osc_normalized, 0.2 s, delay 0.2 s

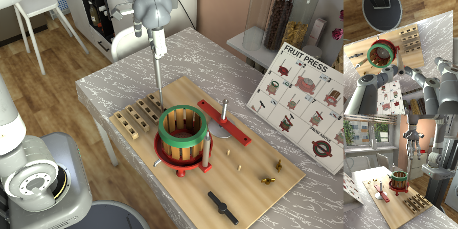R 480 153 423, 1 8 -100, 13 99 8, 12, tips 0 -18 175, 30 94 176, 0 18 177, -30 99 175. Camera 265 -472 899, 24 60 -76, 90 -42 -5

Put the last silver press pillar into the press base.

[0.002, 0.000, -0.084, 0.005, -0.011, -0.001, 1.00, 0.000, 0.000, 0.000, 0.000, 0.000, 0.000, 0.000, 0.000, 0.000, 0.000, 0.000, 0.000]
